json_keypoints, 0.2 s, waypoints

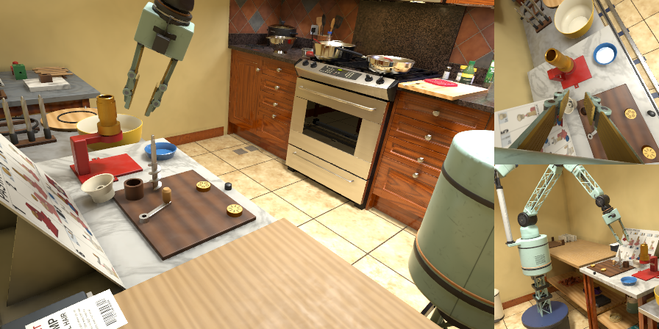R -772 -452 1035, -34 -23 -91, 47 80 -37, 41. Base. Camera 64 -814 1299, -66 61 -44, 65 76 7
{"arm": {"points": [-730.8, -425.3, 1144.6, -786.0, -476.9, 1046.5, -757.3, -427.9, 1023.7]}, "base": [0.0, 0.0, 0.000]}

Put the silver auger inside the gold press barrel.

{"arm": {"points": [-708.2, -419.9, 1135.2, -765.4, -474.8, 1040.1, -745.1, -421.9, 1017.0]}, "base": [-0.2, 0.1, 0.000]}
